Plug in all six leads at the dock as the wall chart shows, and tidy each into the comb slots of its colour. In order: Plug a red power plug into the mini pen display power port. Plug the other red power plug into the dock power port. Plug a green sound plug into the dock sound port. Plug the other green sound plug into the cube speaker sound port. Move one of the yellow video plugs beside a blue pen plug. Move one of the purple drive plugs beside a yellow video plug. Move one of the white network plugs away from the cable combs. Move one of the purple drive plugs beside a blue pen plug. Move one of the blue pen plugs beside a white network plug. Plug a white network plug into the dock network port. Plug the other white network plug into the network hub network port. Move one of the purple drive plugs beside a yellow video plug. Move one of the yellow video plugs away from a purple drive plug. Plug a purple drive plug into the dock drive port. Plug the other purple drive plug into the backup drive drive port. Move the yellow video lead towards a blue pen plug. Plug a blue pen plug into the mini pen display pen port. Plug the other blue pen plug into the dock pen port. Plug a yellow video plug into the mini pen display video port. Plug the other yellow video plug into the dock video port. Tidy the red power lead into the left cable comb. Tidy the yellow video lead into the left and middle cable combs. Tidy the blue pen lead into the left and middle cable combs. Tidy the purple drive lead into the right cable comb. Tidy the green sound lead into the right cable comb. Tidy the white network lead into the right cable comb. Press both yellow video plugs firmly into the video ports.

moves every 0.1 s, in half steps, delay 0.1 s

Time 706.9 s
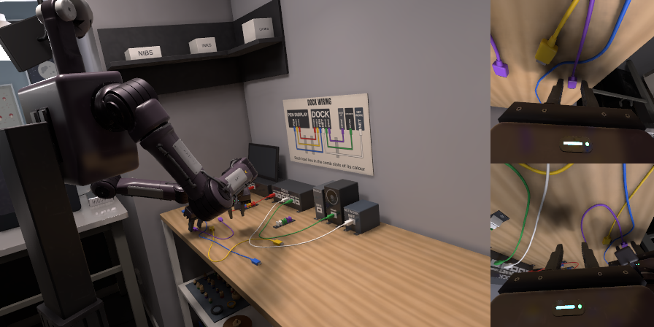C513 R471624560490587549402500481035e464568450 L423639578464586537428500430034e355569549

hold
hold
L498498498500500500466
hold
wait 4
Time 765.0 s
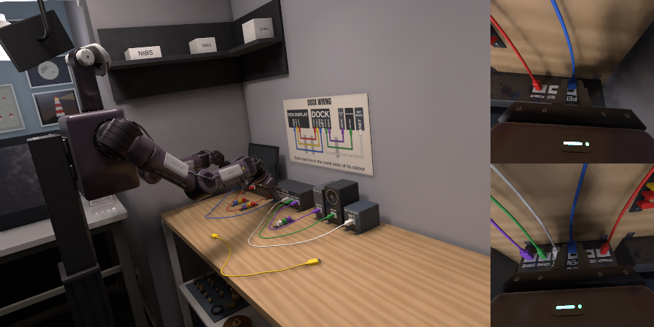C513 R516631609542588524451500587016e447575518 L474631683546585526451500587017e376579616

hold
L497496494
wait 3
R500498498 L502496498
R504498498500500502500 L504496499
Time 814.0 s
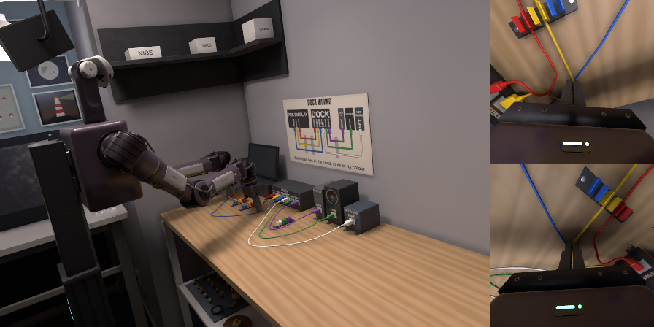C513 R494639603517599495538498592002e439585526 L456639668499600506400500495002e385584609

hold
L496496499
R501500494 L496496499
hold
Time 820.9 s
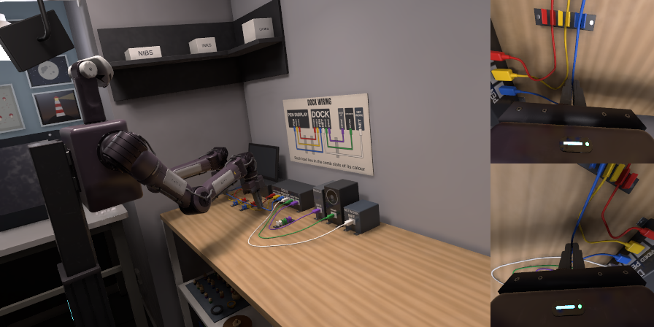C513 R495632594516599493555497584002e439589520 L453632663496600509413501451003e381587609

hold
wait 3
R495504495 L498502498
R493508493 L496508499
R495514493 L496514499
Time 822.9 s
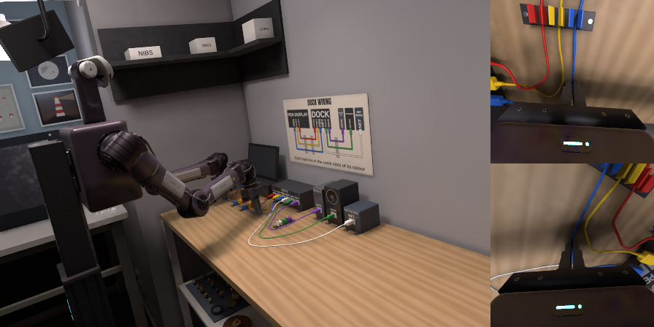C513 R493639593516599493555497584002e438592519 L451639662496600509413501450003e380589607

hold
R499498496500500500500
hold
hold
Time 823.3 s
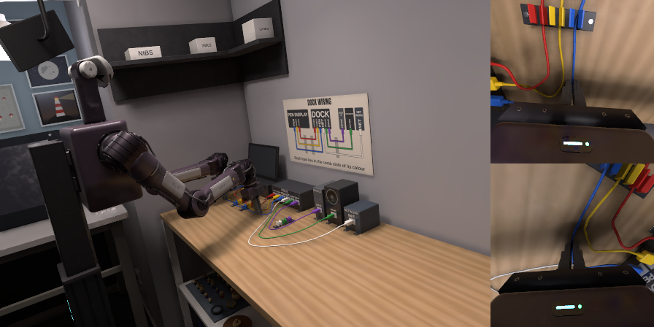C513 R493639593516599494555496584010e438592518 L452639662496600509413501450007e381589607

hold
R498498498
hold
L498496496500502500500
L498496496500506500500
R498498498500498500500 L496498499500514500500
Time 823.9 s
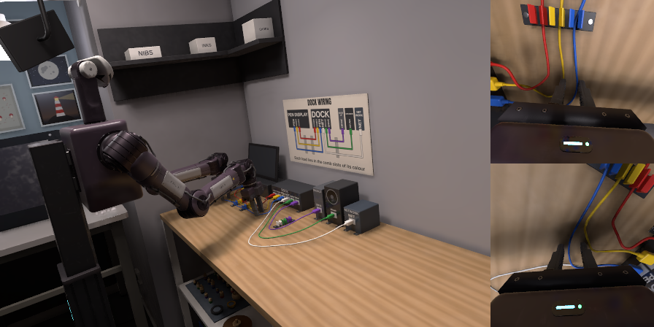C513 R493639593516599494555497584031e438592519 L452639662496600509413501451025e380589607

R498496498 L496498499500522500500
R500496498500496500500 L496498497500528500500
R500496500 L495498495500532500500
R498496500500496500500 L496496497500534500500
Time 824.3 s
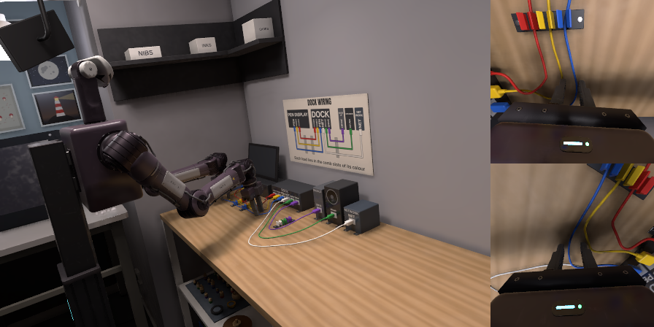C513 R493639593516599494553497585031e438592519 L451639662498600509406501465025e379591607

L496496497500534500500
R498494498500496500500 L496494497500532500500
R498488498500496500500 L496488497500528500500
R498478500500496500500 L495480495500524500500
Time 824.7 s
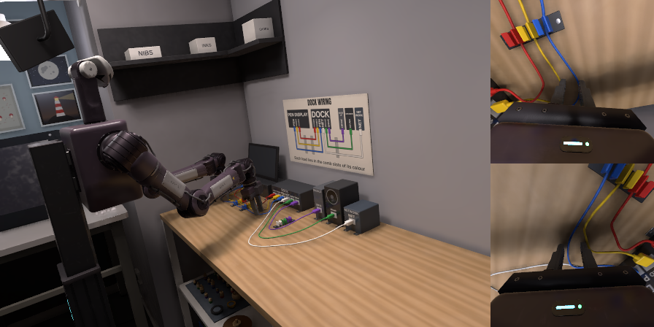C513 R493638594516599494551497586031e438592519 L451638662500600509400501491025e377593606

R498468500502494500500 L497466494500518500500
R498460498 L498456496500510500500
R498456496500496500500 L498452498
R498458496 L498458496500502500500
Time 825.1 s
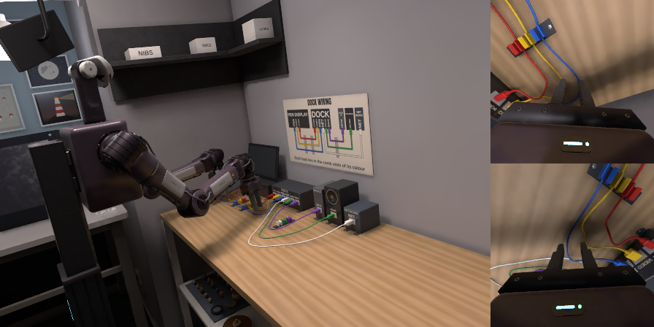C513 R493632594516599495548496588031e438591519 L450632661501600509400501505025e376593606

R498470496 L498468496
R498482498 L498482498
hold
hold
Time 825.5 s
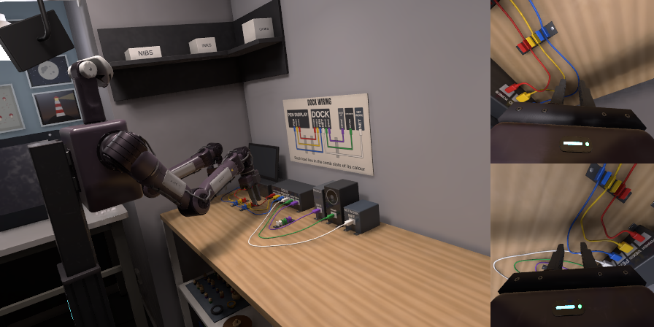C513 R492625594516599496546496588031e439590520 L450625661501600509400501506025e376592608

hold
R498498500500496498492 L506496487498502500497
R499498504501488496500 L515496476496504501500
R500498512503480494500 L527498460492508501500
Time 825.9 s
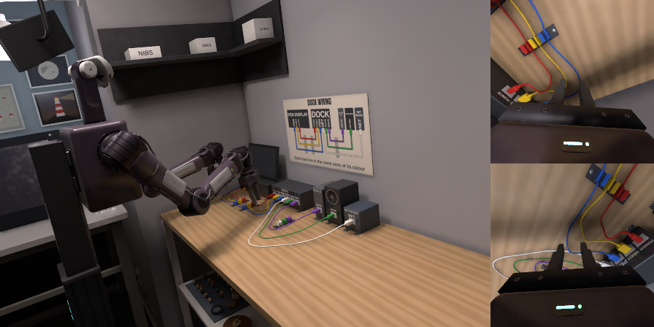C513 R492625595517598496544496590031e439590520 L451625660501600508400501507025e376592608

R498500518505474491500 L537500445486514502500
R497500523505470491500 L542498436484516502500
R497500523505468491500 L544498436486516502500
R495498525507468491500 L546498436486516502500
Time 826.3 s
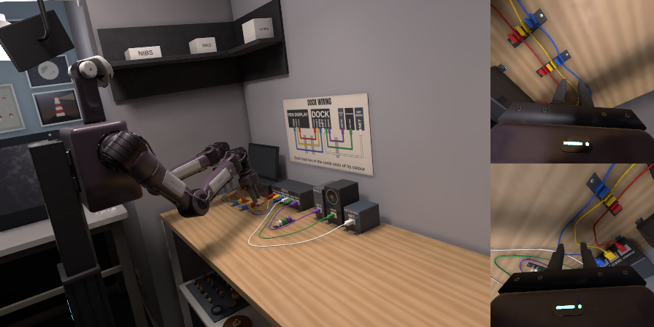C513 R492625600524597503524491597031e438591519 L460625648500600498401500517022e383589604

R497498525509468491500 L546498436484516502500
R497498523509468493500 L542498436484514504500
R497498521507472493500 L539498441486514504500
R496500517505478495500 L529498456490510501500
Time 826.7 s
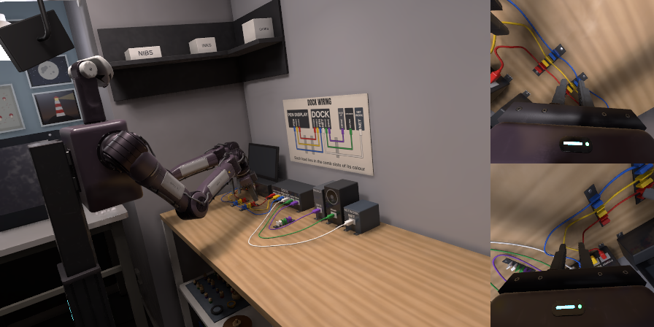C513 R492625605527595515499485599023e437593518 L470625634496599486404500528022e392584599

R497500508504486498500 L517498472494506501500
L506498487
R498498500502498500500
L498498498500500500500
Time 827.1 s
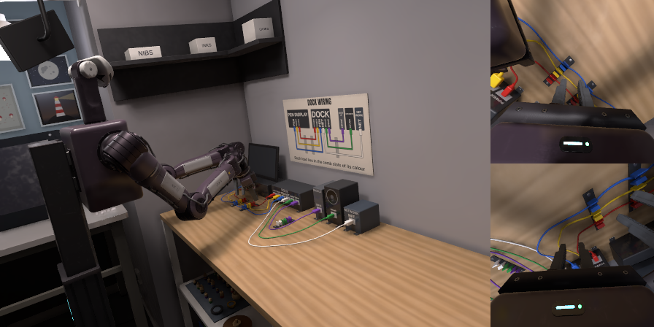C513 R491625607528594519490483598023e436593518 L474625629495598483405501532022e396580597

hold
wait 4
L496498501
hold
R498498500 L496496499
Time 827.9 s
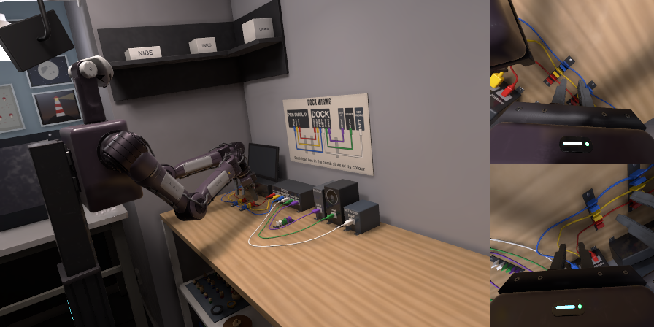C513 R491625607527594520490482598023e436593518 L474625629495598483405500532022e396579597

hold
hold
B500496497
B499485488
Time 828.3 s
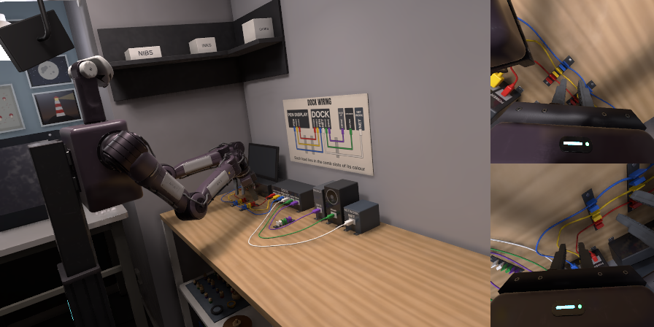C513 R491625608528594520490482598023e436593518 L473625629495598483405500532022e396580597

R501498494 B497471477
B496459467
B495450460
B494448458
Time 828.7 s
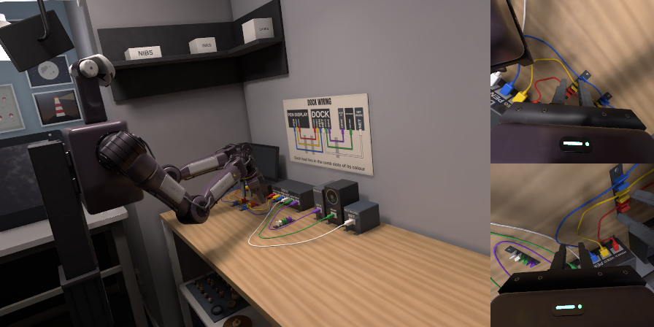C513 R502625590529594518496483598023e441593503 L485625613494598482407501538022e407579585

B495452461
B496461468
B497474479
B499489491
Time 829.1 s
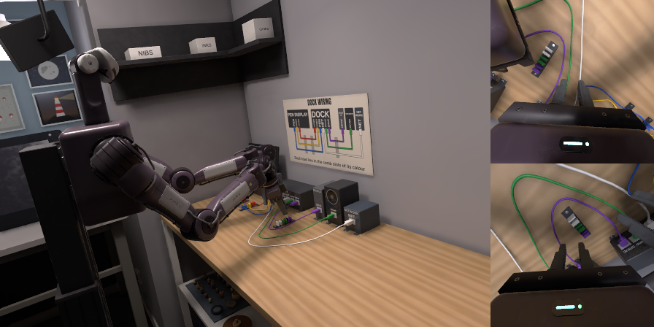C513 R520625551530594515508481598023e448593474 L506625576491598485413500549022e424580560

hold
hold
hold
hold
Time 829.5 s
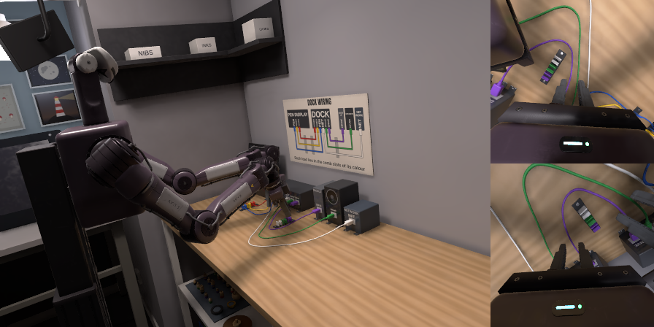C513 R521625548531594514509482598023e449593471 L508625573491598484413501550022e426580556

hold
hold
hold
hold
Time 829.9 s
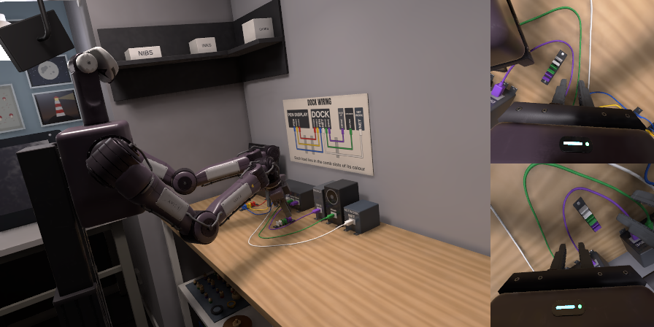C513 R521625547531594514510482598023e449593470 L508625572491598484414500550022e426580556

hold
R498506498 L498506500
R498514498 L500516500500498500500
R498526500 L500526500
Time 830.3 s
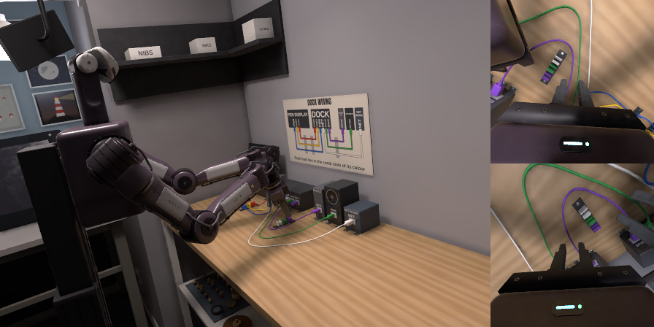C513 R521626547531594514510482598023e449593470 L508626573491598484413500550022e426579556

R498534500 L500532500500498500500
R498534500 L500534500
R498530500 L498530500
R498522498 L496522501
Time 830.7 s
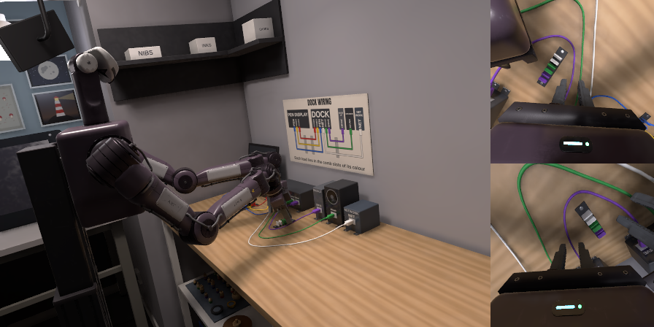C513 R521633548531594514510482598023e449594469 L509633573491598484413500549022e426579556

R498512498 L496514499
R498504498
hold
hold
